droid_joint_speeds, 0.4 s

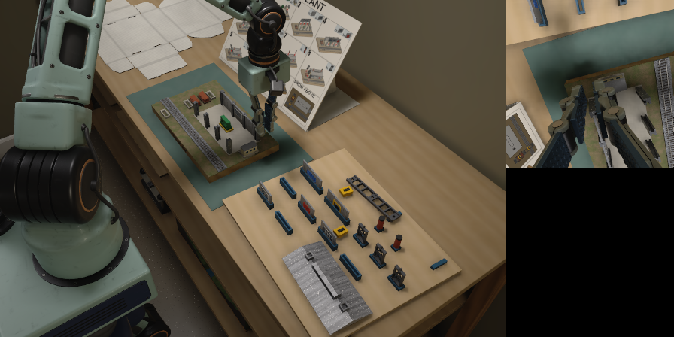R joints -52 47 -44 102 42 49 80, 501 175 114, 0 0 -100, -100 3 0, 12. Torso joints 423. Base. Camera 22 -524 871, 37 58 -73, 83 -55 -2

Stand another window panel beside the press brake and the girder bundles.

[0.30, -0.14, -0.06, 0.32, 0.04, -0.15, -0.48, 0.91, 0.002, 0.000, 0.000, 0.000]
